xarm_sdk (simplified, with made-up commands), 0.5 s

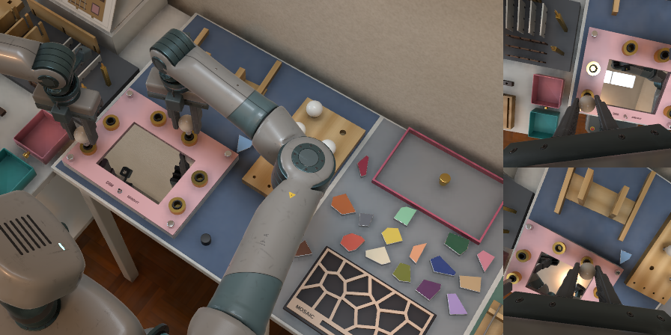R 584 135 873, 0 -1 -100, 27 -96 1, 37. L 449 321 865, 0 0 -100, 27 -96 0, 37. Base. Camera -43 -431 2226, 40 25 -88, 51 -86 -2
right.set_servo_cartesian([584.3, 135.2, 873.4, 179.7, 0.0, 15.6])
right.set_gripper_position(243)
left.set_servo_cartesian([448.6, 320.8, 865.1, -179.7, 0.1, 15.5])
left.set_gripper_position(243)
base.move(0.0, 0.0, 0.0)

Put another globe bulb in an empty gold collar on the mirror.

right.set_servo_cartesian([584.6, 136.5, 864.3, 180.1, -0.1, 15.7])
right.set_gripper_position(219)
left.set_servo_cartesian([448.7, 319.7, 865.3, -179.6, 0.1, 15.5])
left.set_gripper_position(220)
base.move(-0.1, -0.1, 0.0)
